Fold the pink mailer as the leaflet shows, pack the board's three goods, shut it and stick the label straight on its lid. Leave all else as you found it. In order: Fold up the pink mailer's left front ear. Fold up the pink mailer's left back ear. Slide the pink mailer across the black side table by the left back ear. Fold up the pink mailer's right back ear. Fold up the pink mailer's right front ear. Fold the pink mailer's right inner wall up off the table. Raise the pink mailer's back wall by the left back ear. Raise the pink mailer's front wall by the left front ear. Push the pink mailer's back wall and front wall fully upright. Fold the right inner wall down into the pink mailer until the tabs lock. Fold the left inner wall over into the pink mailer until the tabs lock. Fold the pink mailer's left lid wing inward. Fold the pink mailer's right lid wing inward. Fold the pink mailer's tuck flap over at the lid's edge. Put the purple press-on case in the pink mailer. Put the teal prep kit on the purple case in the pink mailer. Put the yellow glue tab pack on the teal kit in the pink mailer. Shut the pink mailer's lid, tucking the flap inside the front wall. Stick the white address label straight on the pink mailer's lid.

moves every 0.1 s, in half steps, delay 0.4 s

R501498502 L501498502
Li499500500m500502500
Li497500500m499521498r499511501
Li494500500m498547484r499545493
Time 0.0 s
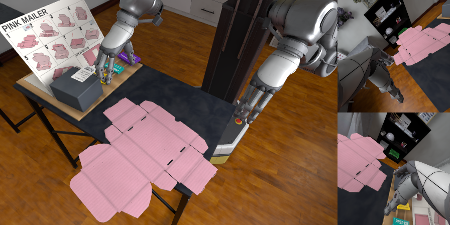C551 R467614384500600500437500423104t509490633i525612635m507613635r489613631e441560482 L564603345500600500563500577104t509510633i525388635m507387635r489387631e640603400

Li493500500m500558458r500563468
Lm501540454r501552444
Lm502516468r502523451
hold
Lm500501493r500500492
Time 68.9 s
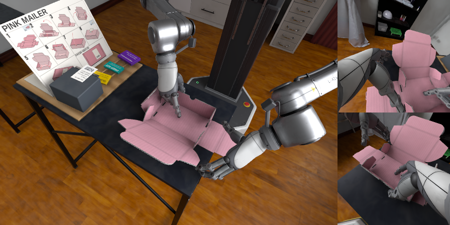C551 R521635374546588514476528407029t516536634i521614633m506547580r489544571e483578477 L536629327444559558549467581104t506529624i525371624m506372625r489371621e643572374

L512502556502500505500t499496502i501505503
L517500552503500507500t499497501
L517500547500500509500t499497501i500503501e542520525
L515504542496498511500t499495502i500504502m500501500e539520528
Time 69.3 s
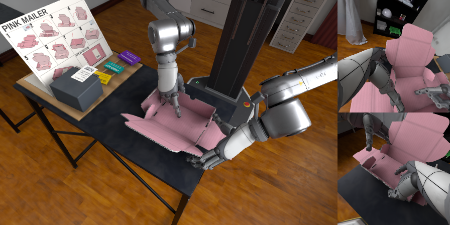C551 R521635374546588514475528407029t516535634i520614633m506547580r489544571e483578477 L533629335441556558547466581104t507526626i524370624m506373626r489372622e647576378

L510506535494498511500t499494502i500505502e529522531
L505508526493498510500t498495502m500501500
L500506515496498506500t498497501m500502502r500506504
Lt498500500i501502501m500503502
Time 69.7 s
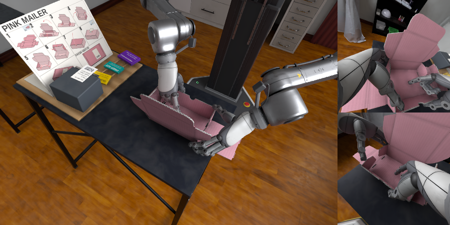C551 R521635374546588514475528407029t516536634i521614633m506547580r489544571e483578477 L536629344437553557548468582104t507522628i524375626m506375627r489372622e655581384

L496502506t500504496i501501502m500503503r500503502
L496502506500502500500t499508495i501497500m500500501r500497498
Lt499508496i501495499m500499499r500496497
Lt499504499i501499500m500501500r500498498
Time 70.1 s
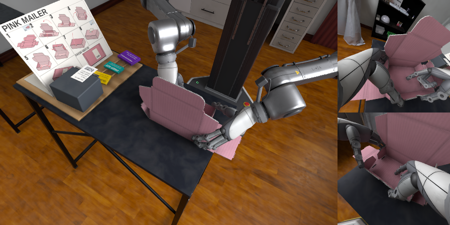C551 R521635374546588514475528407029t516536634i521614633m506547580r489544571e483578477 L537630348433551553547474584104t508517630i524377627m506374627r489375624e658584388

L496504506495502504500t501496501i501506503r500505504
L494510507489502509500t501491504i500509506r500510507
L493514508482502513500t501489505i500510506m500501500r500510507
L493516508479502512500t499501499i501503500m500502500r500503501
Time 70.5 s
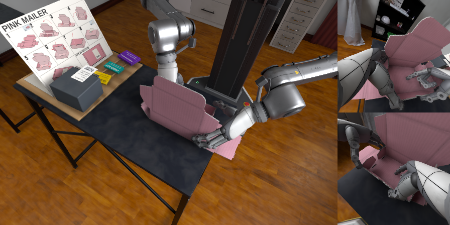C551 R521635374546588514475528407029t516535634i521614633m506547580r489544571e483578477 L537630348432551553547474584104t507525626i524371625m507373627r489373623e658584388

L493518508481502511500t500494502i502502500m500503501r501502500
L493514508484502509500t500493503
L493508503489504505500t500492503i501504501r501503501
L494504501t499492502i500505502m500501500
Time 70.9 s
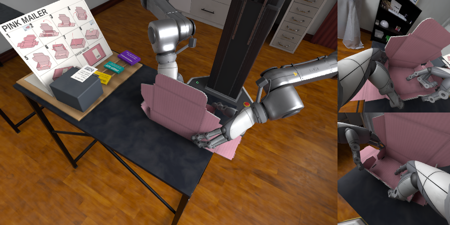C551 R521635374545588514475528407028t516536634i520614633m506547580r489544571e483578477 L537631348429551549548484586104t507522628i523377629m506374627r488378628e659587392

L493502499t499495501i500503501
Ri499500500 L493500499t499496501i501502501
Lt499493502i501505502m500502501
Lt499491503i501505503
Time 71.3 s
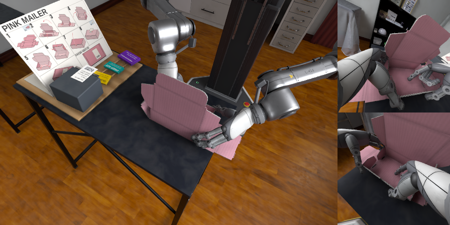C551 R521635374546588514475528407027t516537633i520614634m506547580r489544571e483578477 L537633348427551545549494587104t508521628i524378628m506377629r488379627e659587393

R500500500500500500500 L500500500500500500500t499490503i501506503m500503502
Ri498500500 Lt499490503i501506503r500502501
Lt499490503i500507503m500503502
Lt499489502i499507503m500503501
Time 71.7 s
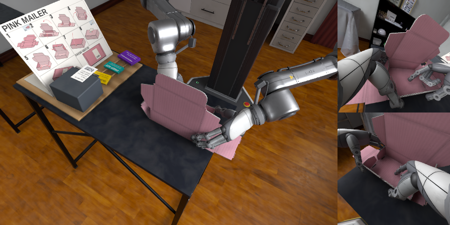C551 R520635374546588514475528407027t516538633i521614634m506547580r489544571e483578477 L537633348427551545549495587104t508518628i524379629m506379629r488380628e659587393

Lt499488502i499508503m500503501r500502501
R502506505505498498500 L498500505t499488502i500509503m500504501
R505518511514498496500 L495498504497502499500t498489502i500510503m500505501r500502501
R507528515520496495500 L494498505497504499500t498488502i500511503r500503501
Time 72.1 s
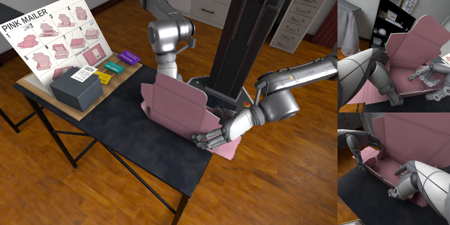C551 R520635374545588513475526407027t516538633i519613634m506547580r489544571e483579478 L537633347426551545549494587104t509513630i525382631m506382631r489382628e660588393

R508530514 Lt498488502m500505501
L493500503498502501500t497489502
R508532512514498496500 Lt497489501r501503501
Lt497488501i501509503
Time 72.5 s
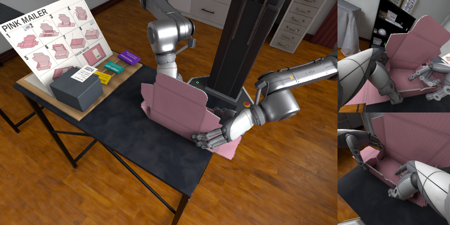C551 R520635374546587516476530408027t517538633i520615633m506547580r489544571e482577476 L537633347427552545549494587104t509509631i523383631m506383632r488383629e660587393

Lt496488501m501504501
Ri499499500 Lt496489501r501503501
R508526512 Lt496489501m501505501
R508516512i499500500 L493504503t495489501r501504501
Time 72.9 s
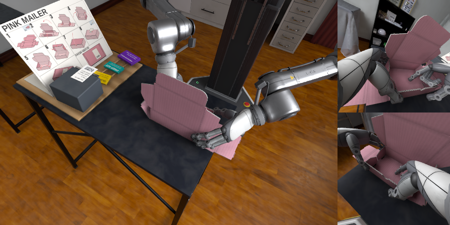C551 R520635374546588516476529408028t516538633i520616633m506547580r489544571e482578477 L537633347427551545549494587104t509509631i523384631m506384632r488383629e659587392

R509500511i500500501 L494506505t495489501i501509503
R509474509t500499501i500500501 Lt495488501i501508503
R506444504510502498500t500498501i501500500 Lt495487501m500503501r500502501
R498418492502512504500t499496501i500501500 Lt495487501
R489418476494524511500t496477502i498500500 Lt495487501
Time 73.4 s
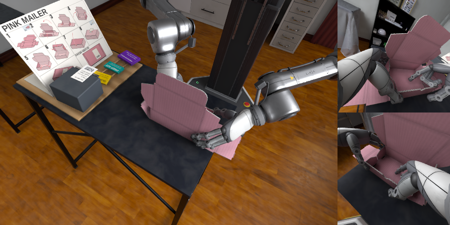C551 R521635375546587518476532408029t517538633i520618632m506548581r489544571e482577476 L537633347427551545549495587104t509511631i524385632m507385632r489384630e659587392

R481430458488540517500t494466502i497497501 Lt495488502r500503501
R478442446485550520500t494465499i497496501 Lt495488502r500504501
R479452446483550521500t496476497i498496501 Lt495488501
R483464457486538517500t498487497 Lt495486502i499509503m499505501r500503501
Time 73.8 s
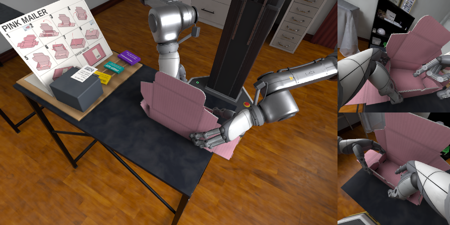C551 R520621373545588515468532411036t515530635i520618633m506547580r489544571e480574474 L536633348427551545550494586104t509510631i525384632m507384632r489384630e659587392

R490480478491520509500t499493498 Lt495486502
Lt495486501
Ri500506498 Lt495486501m500505501
R498500501 Lt495486501r500504501
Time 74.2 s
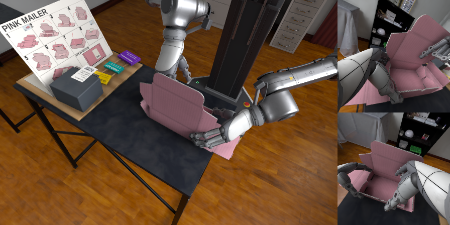C551 R516612362534594493438517424069t509493634i517609635m506547580r489544571e485576469 L536633347427551545550494587104t509510631i525384632m507385633r489385630e659587392

Ri500504499 Lt494487501
Ri502504499m500500507 Lt494487501
Ri503503500m499507528 Lt494487501
Ri506504499m499535548 Lt494487501
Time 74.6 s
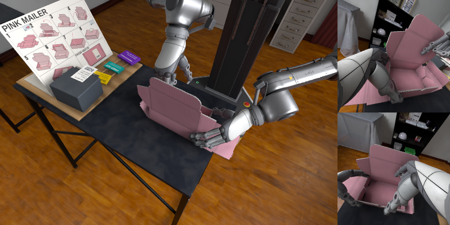C551 R515611361533594490435515425071t509490633i516608635m506547580r489544571e486576468 L536633347427551545549494587104t509510631i525383632m507384633r489384630e659587393

Rm500558544 Lt494487501r501504501
Ri504505499m501555524 Lt494487501
Ri505506498m501529505 Lt494487501
Rm502520499 Lt494487501
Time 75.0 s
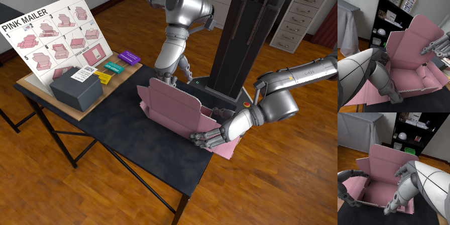C551 R515611361533594490435515425075t509490633i519608636m505556612r489544571e486576468 L536633347427551545549494587104t509510631i525383632m507384633r489385630e659587393

Rm502516498 Lt494487501
R496498502500504500500t501505500i501501499m502501499 Lt494487501i500509503
R488496508501516497500t501508501i500499499m501491499e500500500 Lt494487501
R480496514502528495500t502510500i500496499m500490499 Lt494487501
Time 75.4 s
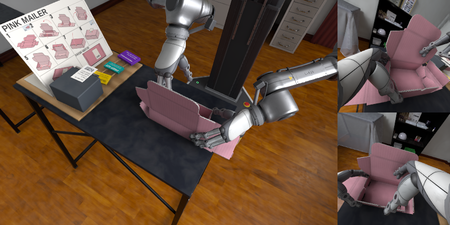C551 R515611361533594490435515425101t509490633i525609636m506606636r489544571e486576468 L536633347427551545549494587104t509510631i525383632m507385633r489385630e659587393

R473496519504540489500t502510501i500495499m499492500 Lt494488501
R471494522504546489500t502510500m499492500 Lt494488501
R471494522506550489500t502511500i500495499m500491500 Lt493488501i499509503
R471492522506550489500t502510500i500493499m500490500 Lt493487501
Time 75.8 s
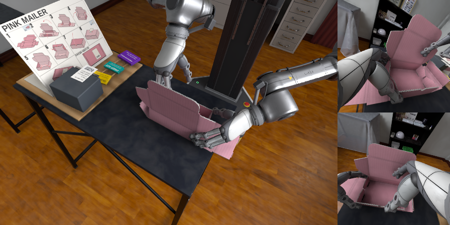C551 R513610362534593487428517433089t510498634i525604637m507602635r489544571e486577469 L536633347427551545549494587104t509510631i525383632m507384633r489385630e659587393

R471494522506550489500t502510500i500491499m500489500 Lt493488501
R471492524504550489500t502510500i501490500m500489500e519512498 Lt493488502
R471494524504550489500t501509500i501490500m500495500e518510496 Lt493488501
R463498526504550489500t501507500i500489500m500495500e516510497 Lt493487501
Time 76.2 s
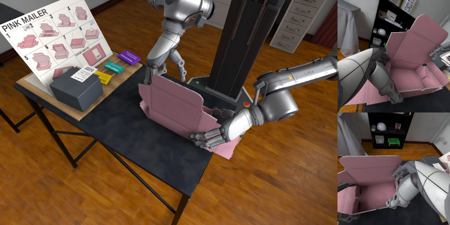C551 R507609366536591478412525461066t512512634i525596636m507590635r489544571e491581470 L536633347427551545549494587104t509510631i525383632m507385633r489385630e659587393

R444510532506548489500t500502500i500494500m500496500e510512508 L502504504t494486502m499505502
R426522540504544489500t500502500i500495500e500510520 Lt493486502m499506502r500504501
R413530544504542489500t500499500i500499500m500499500e494510529 Lt493487502
R409532546505540491500t500506499i499497500m500497499r500500499e491506528 Lt494487502i499508503
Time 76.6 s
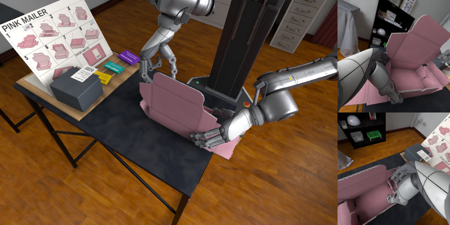C551 R500608370533589468406533494043t514523634i526583635m507580636r489544571e494584470 L536633348427551545550495587104t509510631i525384632m507385633r489385630e659587392

R420528541504536494500t500501500i500498500m500499500r500499500e492504521 Lt494487501i499507502m499504500
R440522532502528495500t500502500m500498500 Lt494489501i500506502r500503501
R468512517t500498500m500502500 Lt494490501i500505502r500502501
Rt500499500m500501500 Lt494491501i499507502r500503501
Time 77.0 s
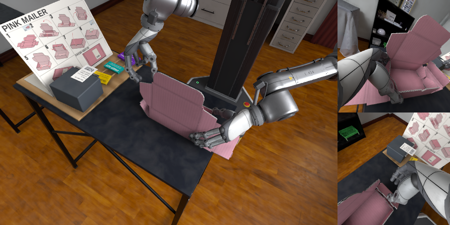C551 R484613378530587461412541524037t514524634i525579635m507577635r489544571e494586476 L536633347427551545550495587104t509512631i525384632m507385634r489386630e659587392

Lt494491501
R501498502 Lt494491501
Lt494490501r500504501
Lt494489501
